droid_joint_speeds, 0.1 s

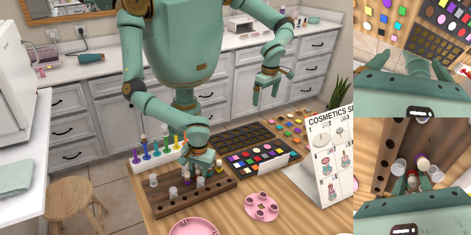R joints 27 22 -33 70 62 -100 -68, 449 -263 38, 0 0 -100, -87 -49 0, 35. L joints 52 39 -75 108 92 -107 100, 377 162 171, -1 0 -100, 0 -100 0, 110. Torso joints 483. Base. Camera 951 -650 713, -71 44 -55, 56 83 -6

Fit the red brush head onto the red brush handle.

[0.00, -0.02, -0.02, -0.07, -0.04, 0.09, -0.05, 0.68, 0.00, 0.00, 0.00, 0.00, 0.00, 0.00, 0.00, 0.00, 0.000, 0.000, 0.000, 0.00]
